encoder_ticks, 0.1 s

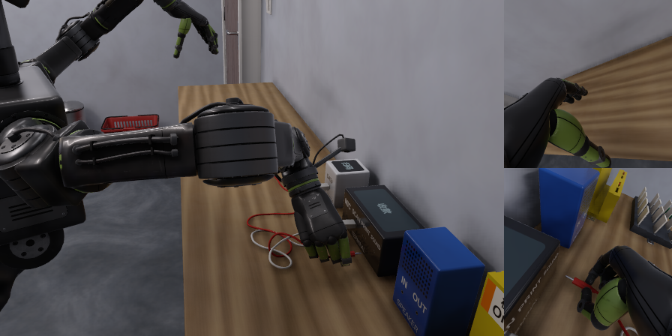R joints 115 52 -131 105 -109 97 -13, 472 -411 29, 29 -13 -95, -37 -93 1, 0, tips 19 35 106, 19 55 108, 6 45 62, -10 43 56, -22 42 51. L joints 107 52 -68 94 78 -97 40, 516 270 287, 0 0 -100, -100 0 0, 96, tips 15 12 123, 21 -106 124, 4 -106 125, -13 -107 122, -28 -104 102. Torso joints 338. Base. Camera 11 -864 512, 47 77 -43, 85 -52 0
3358,2644,558,3240,813,3152,1899,0,19,35,106,19,55,108,6,45,62,-10,43,56,-22,42,51,3269,2635,1272,3121,2940,945,2501,96,15,12,123,21,-106,124,4,-106,125,-13,-107,122,-28,-104,102,338,0,0,2048

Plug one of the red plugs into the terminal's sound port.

3351,2632,564,3204,814,3143,1877,0,19,41,103,20,50,105,6,45,63,-10,43,56,-21,41,51,3269,2635,1272,3122,2940,945,2501,96,15,12,123,21,-106,124,4,-106,125,-13,-107,122,-28,-104,102,338,0,0,2048
